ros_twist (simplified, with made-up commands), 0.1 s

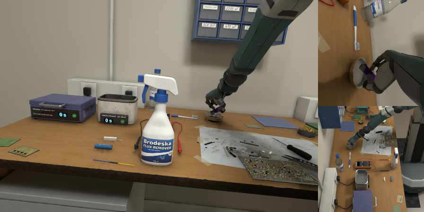R 115 -745 51, -37 -38 -85, 60 -79 10, 9, tips 18 29 107, 18 61 108, 6 45 65. Camera 351 114 259, 4 -97 -24, -100 -6 7

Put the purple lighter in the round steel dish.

twist: {linear: {x: 0.003, y: -0.001, z: -0.059}, angular: {x: 0.00, y: 0.00, z: 0.00}}
gripper: {position: 0.000}
thumb: {thumb_x: 0.008, thumb_y: 0.012, thumb_z: -0.006}
index: {index_x: 0.001, index_y: -0.010, index_z: -0.009}
middle: {middle_x: 0.000, middle_y: 0.000, middle_z: -0.011}
